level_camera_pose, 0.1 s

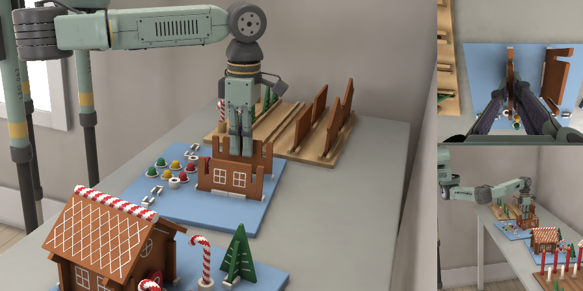R 62 398 904, 3 100 -4, -29 -2 -96, 7. Base. Camera 474, 1 40 91, 100 -3 0
R515600476503600496471498404007 B500500500

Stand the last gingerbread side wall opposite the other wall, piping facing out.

R515601476503600497471498404008
